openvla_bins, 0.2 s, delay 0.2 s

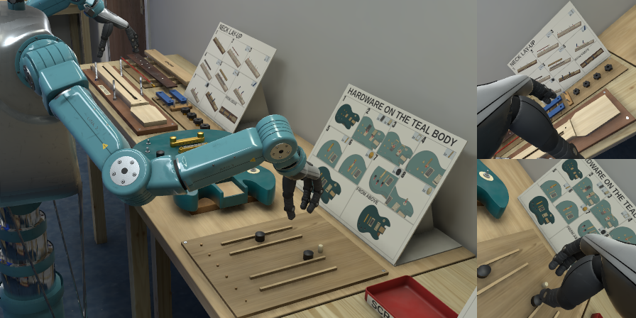R 128 105 1332, -2 91 42, 71 -28 65, 34, tips 15 22 124, 24 71 125, 6 71 125. L -372 -333 1966, -1 91 41, -85 21 -49, 96, tips 15 12 123, 21 -106 124, 4 -106 125. Base. Camera 1612, 1 -91 -41

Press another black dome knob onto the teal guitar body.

129 143 133 127 133 130 89 128 128 128 128 128 128 128 128 128 128 128 128 128 128 128 255 128 128 128 128 128 128 128 128 128 128 128 128
